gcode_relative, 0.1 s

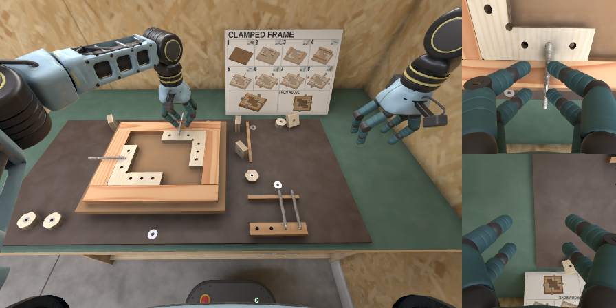R 448 -343 196, 0 0 -100, 0 100 0, 57, tips 19 -36 131, 19 36 131, -19 36 131, -19 -36 131. L 592 155 114, 0 0 -100, -1 100 0, 17, tips 19 16 131, 19 -17 131, -19 -16 131, -19 16 131. Base. Head 0 52. Camera 130 -1 528, 61 0 -79, 0 -100 0

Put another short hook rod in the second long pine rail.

T1 G91 G1 X0.0 Y0.0 Z0.0 A0.0 B0.0 C0.0 S57.0
T2 G91 G1 X-16.7 Y-18.1 Z-0.6 A0.0 B0.0 C0.0 S16.5
